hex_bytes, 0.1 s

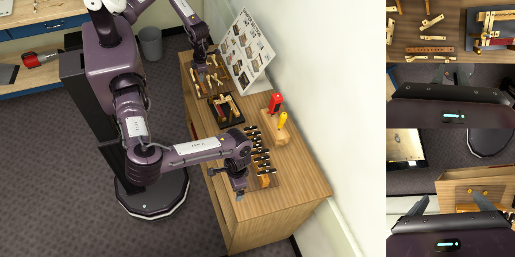R 107 1017 415, 0 100 0, -26 0 96, 110. L -7 1085 1036, 0 100 0, 19 0 -98, 30. Base. Camera 1229, -4 83 55, 100 4 0

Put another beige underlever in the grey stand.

8008008008008008000007DF7CB8BD7FE8027F9B9D800800800
